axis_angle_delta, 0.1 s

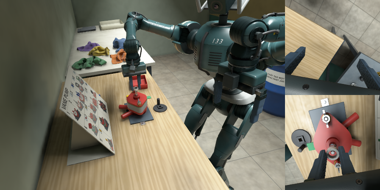R 448 -139 150, 0 0 -100, 96 -29 0, 26. L 406 389 289, 0 0 -100, 0 100 0, 110. Base. Camera 850 689 624, -41 -77 -49, -86 50 -8

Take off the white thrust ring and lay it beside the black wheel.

right position: -1.1 -0.3 3.3; rotation: -0.63 0.37 -0.69 0.1; gripper: 1.6
base: 0.0 0.0 0.0
